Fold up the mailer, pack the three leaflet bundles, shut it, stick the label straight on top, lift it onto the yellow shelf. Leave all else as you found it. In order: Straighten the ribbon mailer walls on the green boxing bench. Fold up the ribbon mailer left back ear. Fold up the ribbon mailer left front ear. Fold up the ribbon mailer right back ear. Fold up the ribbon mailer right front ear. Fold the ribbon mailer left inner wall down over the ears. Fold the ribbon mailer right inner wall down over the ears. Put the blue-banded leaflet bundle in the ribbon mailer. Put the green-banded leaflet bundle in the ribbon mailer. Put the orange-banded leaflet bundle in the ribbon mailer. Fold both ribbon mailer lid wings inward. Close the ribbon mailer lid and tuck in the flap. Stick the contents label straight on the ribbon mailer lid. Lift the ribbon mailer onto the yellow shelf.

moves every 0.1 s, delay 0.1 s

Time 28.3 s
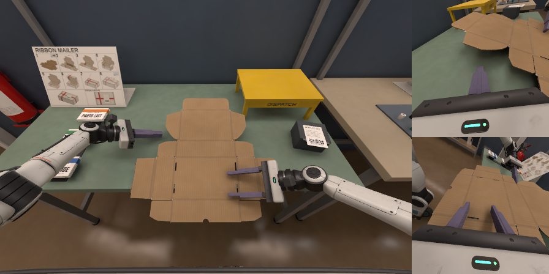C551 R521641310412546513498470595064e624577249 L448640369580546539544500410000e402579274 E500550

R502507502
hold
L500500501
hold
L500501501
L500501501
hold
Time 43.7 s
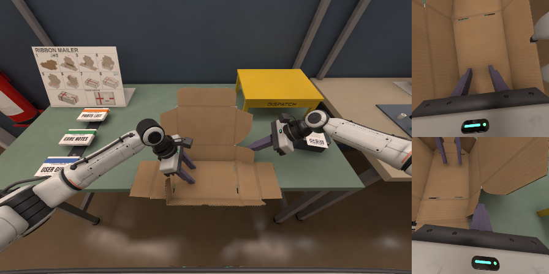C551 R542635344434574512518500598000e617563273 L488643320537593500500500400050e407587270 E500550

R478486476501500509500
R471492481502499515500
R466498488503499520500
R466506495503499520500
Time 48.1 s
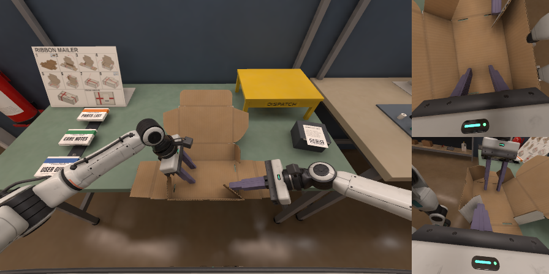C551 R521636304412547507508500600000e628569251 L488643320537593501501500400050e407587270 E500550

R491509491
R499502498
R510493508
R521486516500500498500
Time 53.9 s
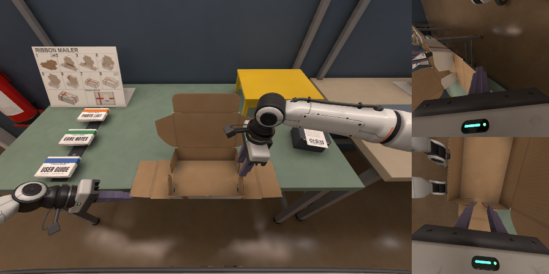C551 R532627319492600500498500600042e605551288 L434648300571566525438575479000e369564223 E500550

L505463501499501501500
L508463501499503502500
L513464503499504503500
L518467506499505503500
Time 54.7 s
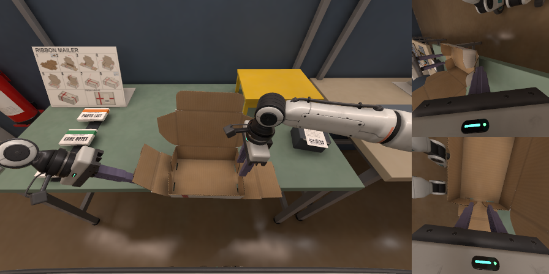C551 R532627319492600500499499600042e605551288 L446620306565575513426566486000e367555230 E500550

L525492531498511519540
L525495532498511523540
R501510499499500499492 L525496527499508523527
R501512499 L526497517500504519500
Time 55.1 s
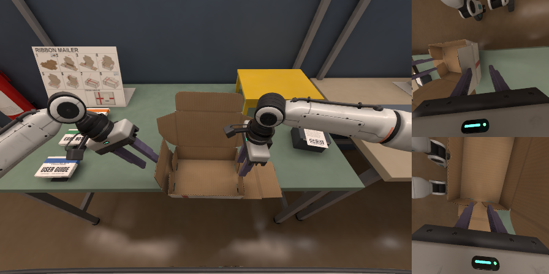C551 R532627319492600500498499600042e605551288 L457616318541591501409541497060e381571256 E500550

R502514498499500499484 L525500507500501514500
R502515498 L524504503500500510500
R501512499499500500494 L523509501500500507500
R501511499 L521513501501500506500
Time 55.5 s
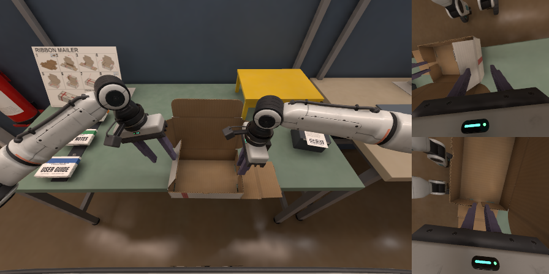C551 R532629319493600500498499600021e605551288 L467617321522598500402522498060e396572274 E500550

R501510499 L518517501500500505500
R501510499 L515520501500500505500
L511521500500500507495
L507521500500500510500
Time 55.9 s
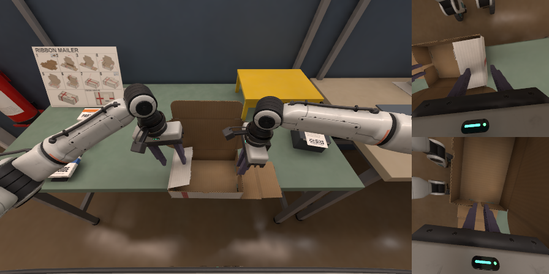C551 R531629319492600501498499600020e605552288 L473624321512599501401512498060e404575279 E500550

L503520500499500509488
L501520501499500506500
L498519500500500503477
L496518500
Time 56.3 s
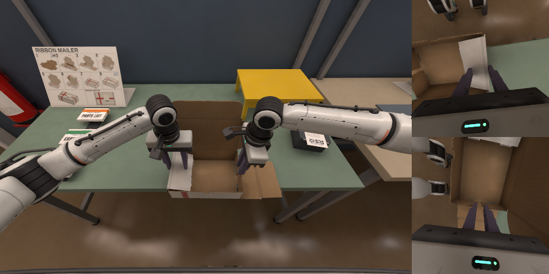C551 R531629319492600501498499600020e605552289 L474631322500600500400500498040e411576282 E500550

L497519500499500502497
L494518500499500505500
L493516500499500508500
L493515500499500509500
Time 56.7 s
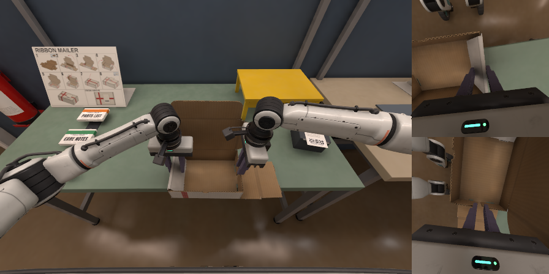C551 R531629319492600501498499600020e605552288 L473637321495600501400495498034e412578281 E500550

L494512501500500508475
L495507500
L493508500
hold
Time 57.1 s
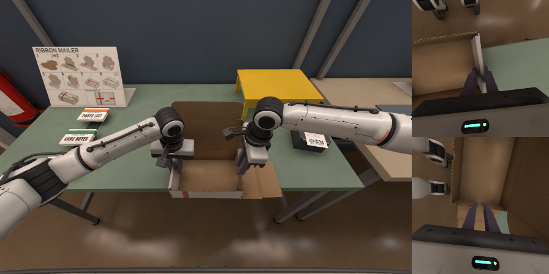C551 R531629319492600501498499600021e605552289 L471640322492600501400492499014e414578282 E500550

L498508499499499506495
L498507500499499502500e501499502
L499507500499500499495
L499506500499500499500
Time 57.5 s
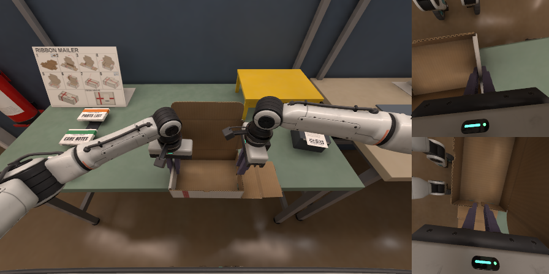C551 R531629319492600501498499600022e605552289 L471639322494600501400494499011e412578282 E500550

R499500497499500501478 L498505500499499498500
R493481494499498506500 L498505500499499497500
R480469492502493511500e512489494 L498504500499499498500
R465475491510486514500
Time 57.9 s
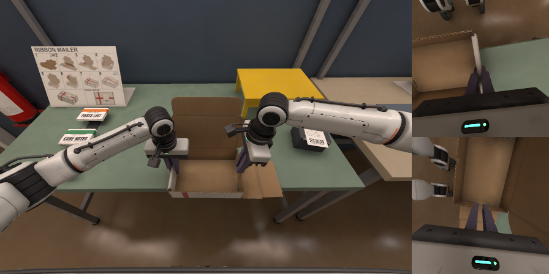C551 R529623317486599500496499600003e606551287 L471639321501600501400501499009e408578279 E500550

R454487490515481516500
R450494489517479517500
R448496491519479515500
R446498493522481510500e486517506
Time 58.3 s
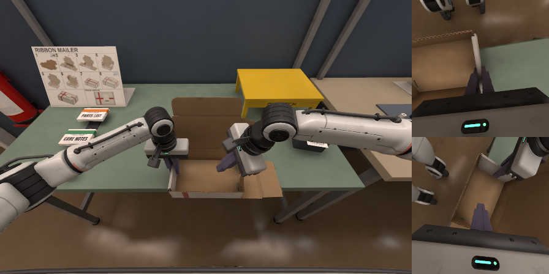C551 R509618312461591514471473592000e609552285 L471640321500600501400500499009e408578279 E500550

R445501494525484506500e475518512
R444503495527485504500e466526512
R444504497529486503500e461542504
R444505498530487502500e459553494
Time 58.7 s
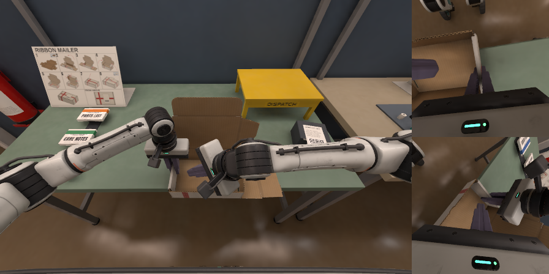C551 R485618309447577535454439565000e598561289 L471639321500600501400500499009e409578279 E500550

R454504499524490502500e466543491
R477502500512495501500
R495501501
hold
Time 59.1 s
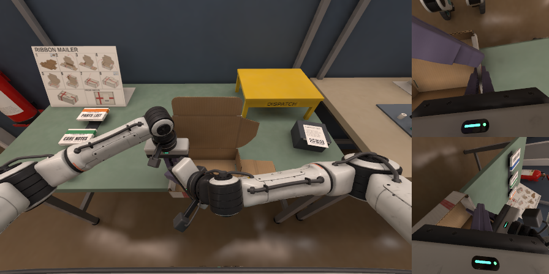C551 R470619308440565548450424540000e585577287 L471639321500600501400500499009e409578279 E500550

hold
hold
hold
R501501501
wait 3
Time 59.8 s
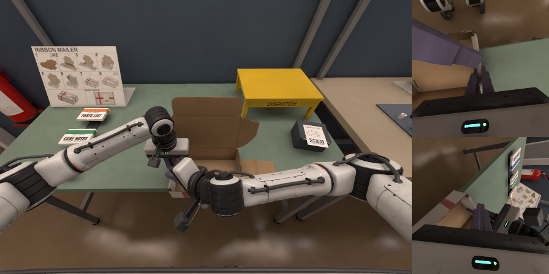C551 R470619308441565548450424541000e585577287 L471639321500600501400500499009e408578279 E500550

R500508500500501500500
R500515501
R500516501
R502514501
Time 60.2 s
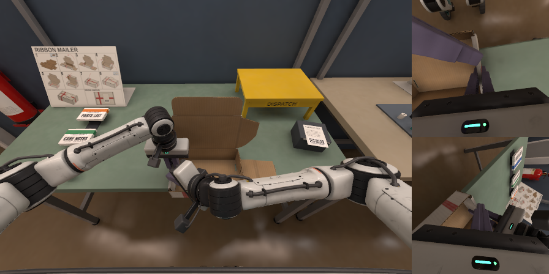C551 R470623308441565548450424541000e585579286 L471639321500600501400500499009e408578279 E500550

R503514500
R505518501
R506523501
R507527501
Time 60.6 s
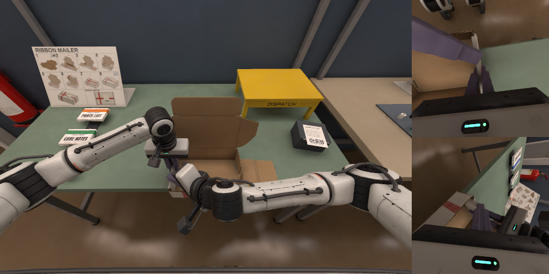C551 R470624309439562549452421539000e586581284 L471640322500600501400500498009e408578280 E500550

R507528501
L498504500499500500504
hold
hold
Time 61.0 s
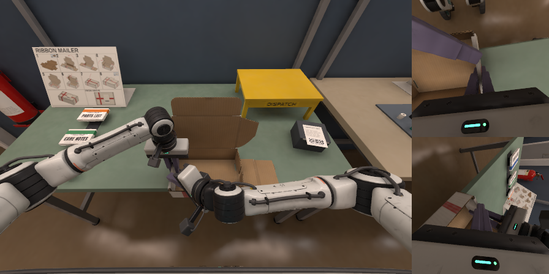C551 R470625309437559550454420537000e587583282 L471640322500600501400500498009e408578280 E500550

hold
R507525501
R504514501496502494500 L499501501500500500497
R501502501 L499500501500500500495
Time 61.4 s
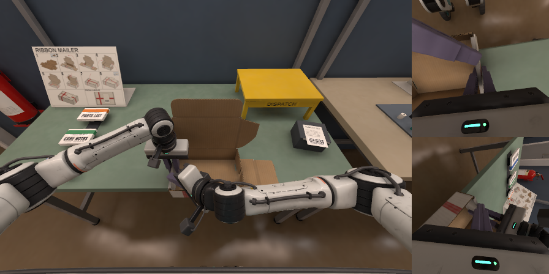C551 R471624309437560550454420538000e588583282 L470640321500600500400500498013e408578279 E500550

R499489500 L499500501
R503478500498500497500e498484512
R526481501498495496500e527472506
R552494501497490495500e556462494
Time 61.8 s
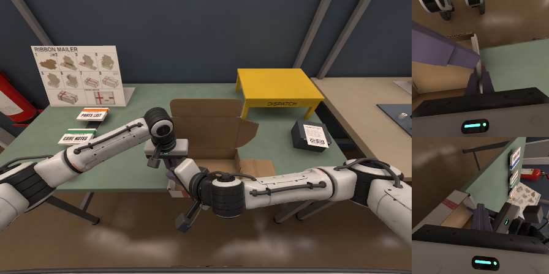C551 R472618308440565548450424540000e586579285 L470640321500600500400500498009e408578279 E500550

R564500501497487495500e568455483
R566500500497486494500e564450476
R565500500496487494500e555449471
R565500500496487494500e547450467
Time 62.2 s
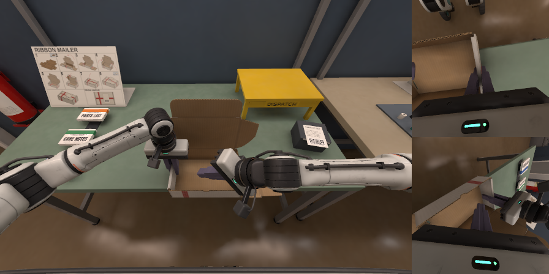C551 R500618309439572534436430533000e612561279 L470641321500600500400500498009e408578279 E500550

R565501500497488496500e539457462
R565503499498490497500
R564506497499493499500
R563508495500495501500
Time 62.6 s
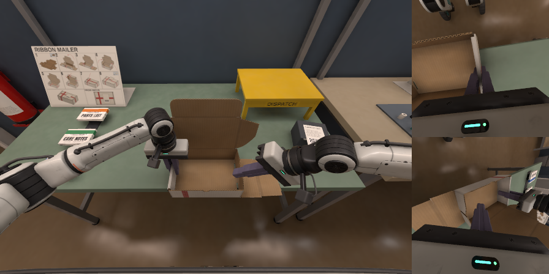C551 R528619309439576521428435524000e630543263 L470640321500600500400500498009e408578279 E500550

R563513493500496502500
R562517492500497502500
R558523491501499503500
R555529490502500505500
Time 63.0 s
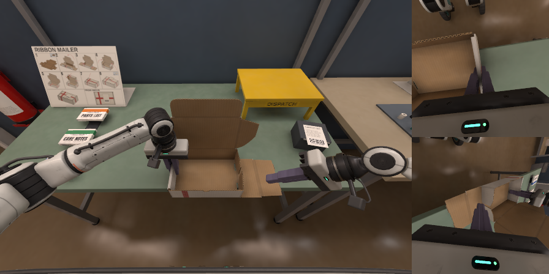C551 R555625307435574519429432521000e638541242 L470640321500600500400500498009e408578279 E500550

R554533489502501505500
R550534490502502504500
R529533494502501503500
R508531499501500502500
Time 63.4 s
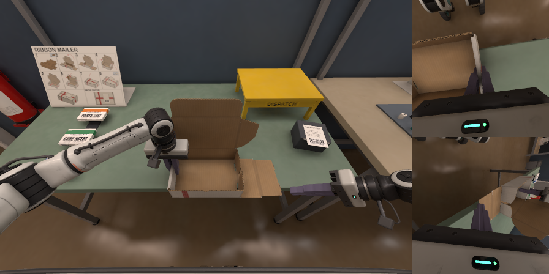C551 R577639302430568522435427521000e639541234 L470640321500600500400500498009e408578279 E500550

R498530500501500502500
R497528500
R498518500500500501500
R499506500500500500500
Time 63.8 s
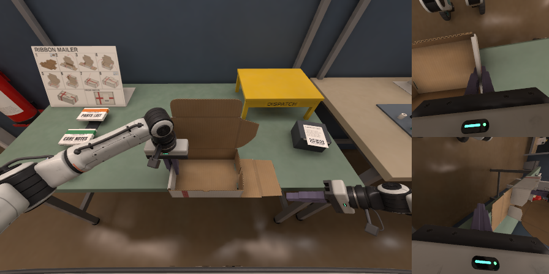C551 R577651302428566523437425520000e637548241 L470640321500600500400500498009e408578279 E500550

hold
hold
hold
hold
R500499500
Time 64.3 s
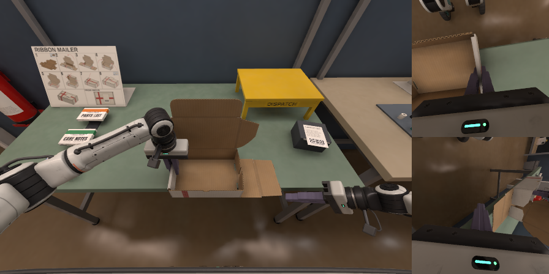C551 R577652302428566523437425520000e637549241 L470640321500600500400500498009e408578279 E500550

L500501499
hold
hold
hold
R485502501500499500500
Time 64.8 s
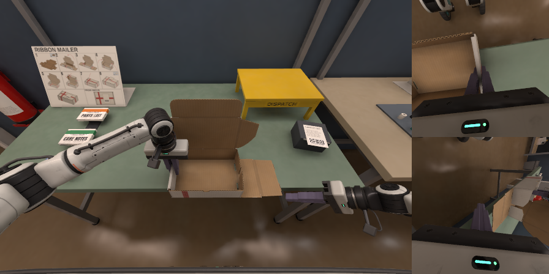C551 R577651302428566523437425520000e637548241 L470640321500600500400500498009e408578279 E500550

R471502502
R476491502e500502498
R489478502
R496468500500499500500
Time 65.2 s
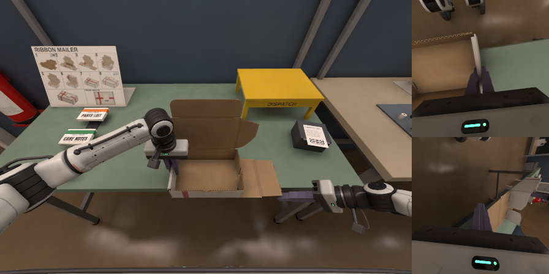C551 R568650303428566522437425519000e637550242 L471641321500600500400500498009e408578278 E500550

R495462501500498500500 L500500500
R493462501499498498500
R489463501499497498500
R484466503499495498500
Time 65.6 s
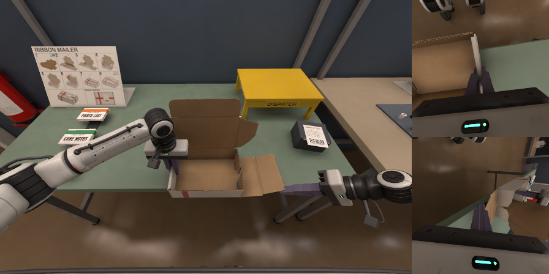C551 R566635303429567521435426518000e639543236 L470641321500600500400500498009e408578278 E500550

R480469507499494496514
R477474513498493493512
R475479520498492490532
R474485526498490486500 L501500500500501500497
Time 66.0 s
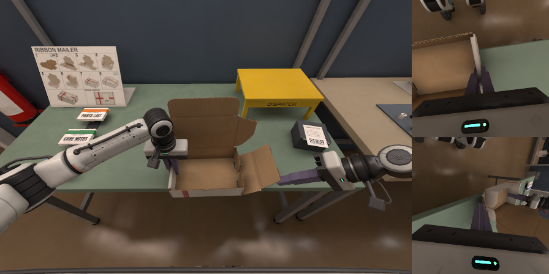C551 R558622306433573513429431514000e639541238 L470641321500600500400500497010e408578278 E500550

R475489529497489483540e481501560 L501500500500501500505
R475493531498489479528e471497568
R476495530499491477511e463494567
R475496520500495480500e463492555 L500501500500501500507
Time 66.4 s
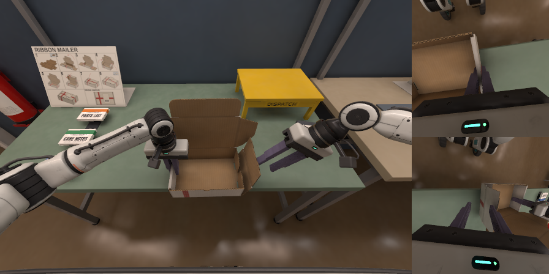C551 R547617317452588501412452502055e630542263 L470641321500600500400500497009e408578279 E500550

R475498510500498485500
R476502503500500489500
R477506501500500491500
R479511500501500493500 L500500499
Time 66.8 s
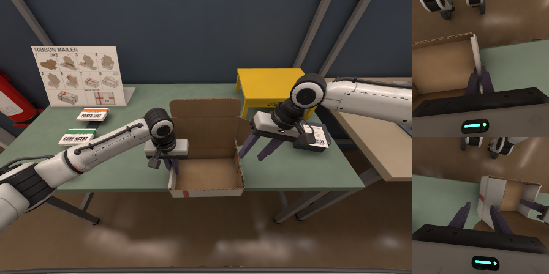C551 R537616323475597499403475498060e615539282 L470640321500600500400500497009e408578279 E500550

R481515500501500495500
R485519500500500495500
R488520500500500493496
R492520500500500491500
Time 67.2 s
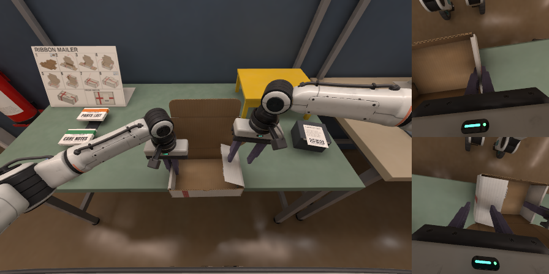C551 R529622323485599500401485498060e605541290 L470640321500600500400500497009e408578279 E500550

R496519500500500490488
R499519500500500492500
R502519500500500496488e489503505 L500500500
R504517500e497504501
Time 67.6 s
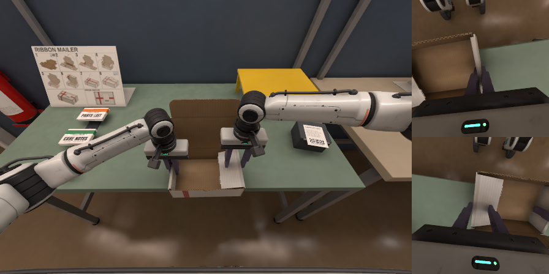C551 R527630323499600500400499498048e595543295 L471640321500600500400500497009e408578278 E500550

R503518499500500499497
R505518499500500496500
R506515499500500493500
R508513500500500491500
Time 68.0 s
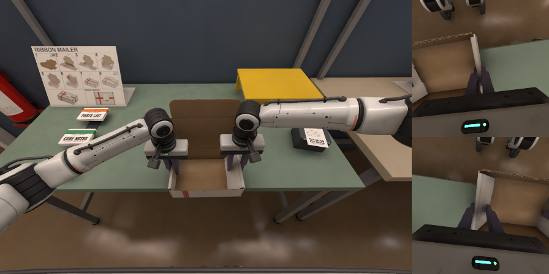C551 R528636323502600500400502498034e593545296 L470640321500600500400500498009e408578279 E500550

R507511500500500491475
R505508500500501494500
R507508499500501495500 L500500500500501500525
hold
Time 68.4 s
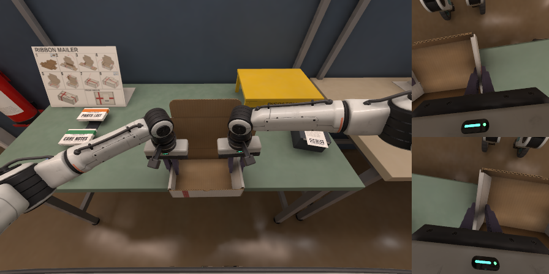C551 R529639323508600501400508497026e589546297 L470641321500600500400500498009e408578279 E500550

R505509499
R501508499499501496495
R501507499499501500500 L500497501
R502507499499501501500 L500479501
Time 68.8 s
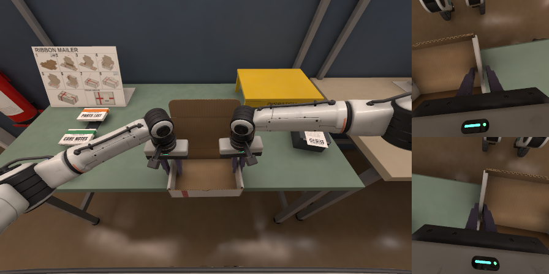C551 R531639324508600501400508498012e591546297 L470640321500600500400500498034e408578279 E500550

R503506499499500501500 L500459501
R503506499500500501500 L500450499500499498500e493476511
R503505499500501501500 L501453496499499496466e488473509
R503505499499501501500 L505465495499496490500e485484500
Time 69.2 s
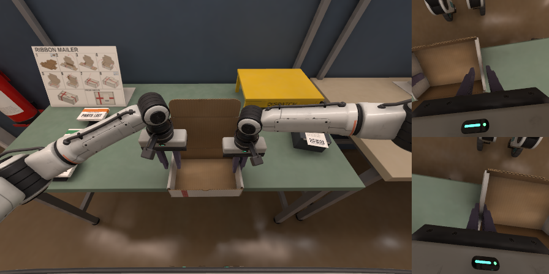C551 R530639323501600501400501497009e595547295 L471626321502600501400502498034e407573282 E500550

L514479494500492484500
L535492489502486479500
L555500483504482476500
L565504483506480475500
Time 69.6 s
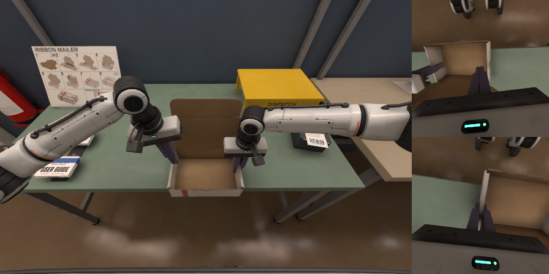C551 R531639323499600501400499498009e596547294 L478615317523597504404523486000e401572278 E500550

L566505486507480476500
L567506490508480478500
L568506494510480480500
L569506497511479481500
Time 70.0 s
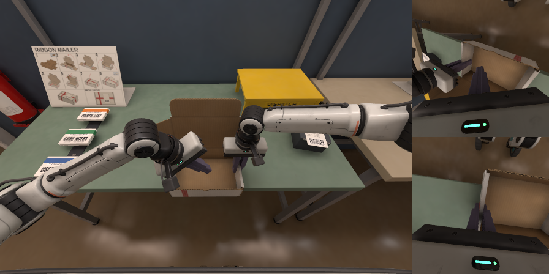C551 R531639323500600501400500498009e596547294 L507617311550583525425556464000e407587269 E500550

L564505498511480483500e549539470
L540502498507488489500
L514500499
hold
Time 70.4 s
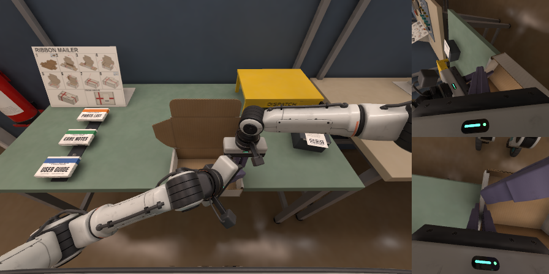C551 R530640324499600501400499498009e595547295 L531619310557565550451576457000e424602259 E500550

hold
L501501501
hold
L500504501
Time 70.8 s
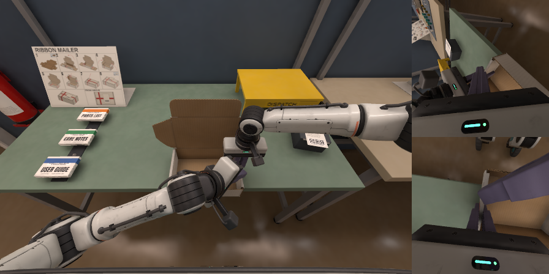C551 R530640323500600501400500498009e596547294 L531619310558564550452577458000e424602259 E500550

L500512501
L500516500
L499515500
L497513501
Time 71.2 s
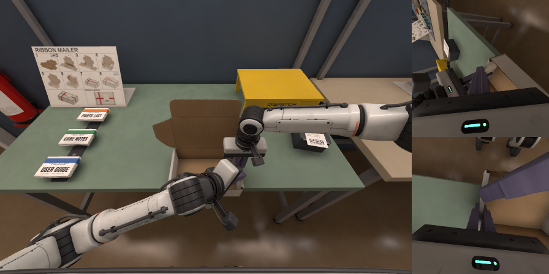C551 R530640323500600501400500498009e596547294 L531623310558564550451576458000e424603257 E500550

L496515501
L495520501499499501500
L494524502
L494526502
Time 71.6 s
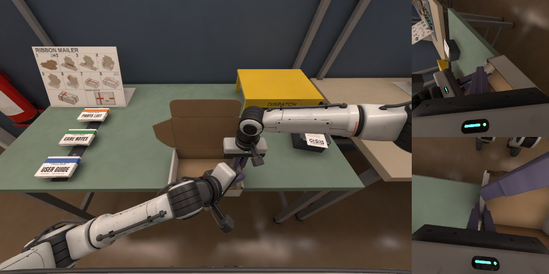C551 R531640324500600501400500498009e596548295 L531625311560561551454579460000e422604255 E500550

hold
R502503499499500500504
hold
L493526502
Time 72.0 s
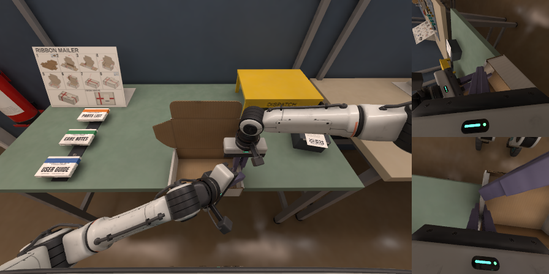C551 R531640324499600501400500498009e596548295 L531625311562559552456581461000e421604254 E500550

hold
R501502501500500500497 L495519502e504499506
L498507501e509498511
R501501501500500500495 L501494501e512497513
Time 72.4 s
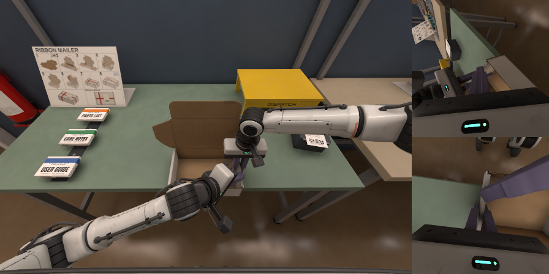C551 R531641323500600500400500498014e596548295 L531625311561560551455580460000e421604254 E500550

L501481501e512496514
L489476502498504505500e497488519
L465486504495511510500e472474526
R500500500500500500497 L447494507493517514500
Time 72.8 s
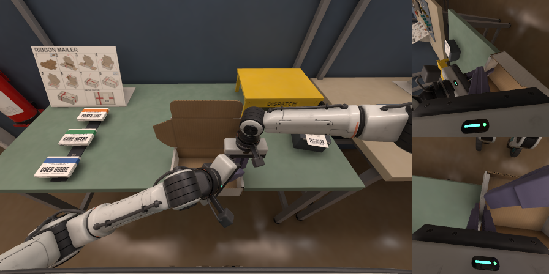C551 R531641323500600500400500498009e596548294 L527618311558567547447574459000e422601260 E500550

R499500500 L442496507492519515500
L442496507492519515500
L443496507492519515500
L442495506491514516500
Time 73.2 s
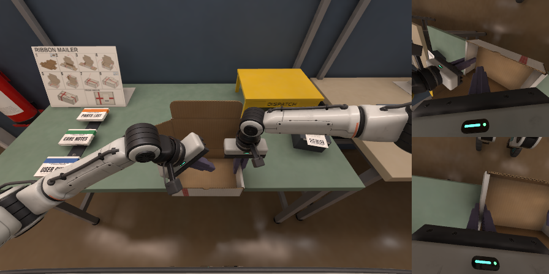C551 R531641323500600500400500498009e596548294 L503616313551583523423556469000e404586269 E500550

L442496505489505519500
L442497503489499522500
L442497503489496523500
L454498502491496518500
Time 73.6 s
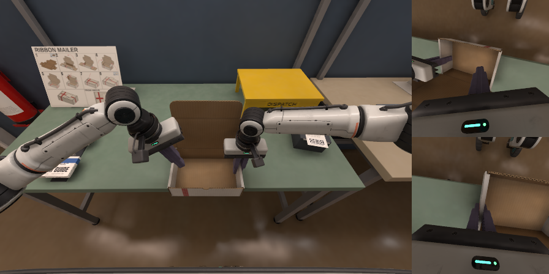C551 R531641323500600500400500498009e596548294 L478614315526596506409527468000e398573275 E500550

L477499501495498509500
hold
hold
L500500500500499501500
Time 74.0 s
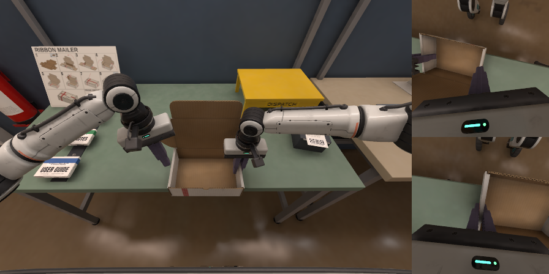C551 R531641323500600500400500498009e596548294 L469614315515599500408514464000e398569277 E500550

hold
hold
B504500497
B515500490
